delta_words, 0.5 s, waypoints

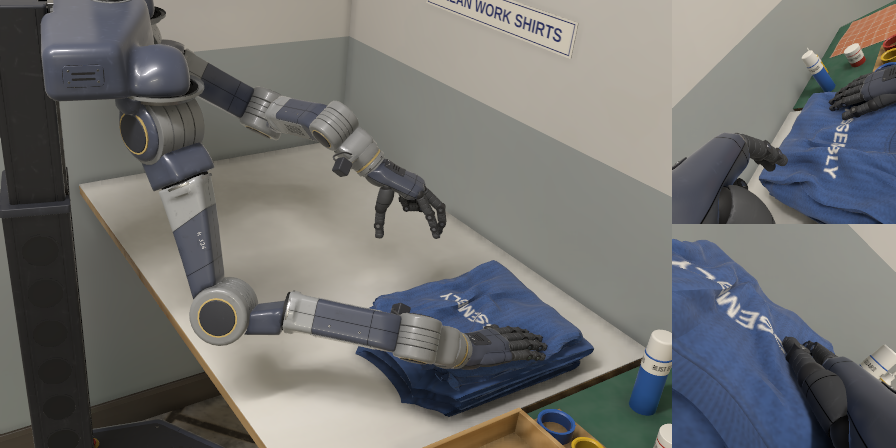R 323 873 1101, 33 92 19, 80 -38 47, 30, tips 56 104 75, 27 143 97, 4 154 102, -18 145 97, -39 123 85. L 180 705 1300, 20 98 -4, -96 21 18, 92, tips 16 6 124, 23 -99 126, 6 -102 125, -10 -40 66, -21 -39 61. Base. Camera 1692, 3 47 88, 100 -7 0

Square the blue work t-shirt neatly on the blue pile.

R left 1 down 6 tipnear 1 tipleft 1 close 15t500500500i500495506m499497503r500498502 L right 20 down 10 away 4 cw 5 tipright 1 close 46t499475500i500523499m500524500r500500500l500500500
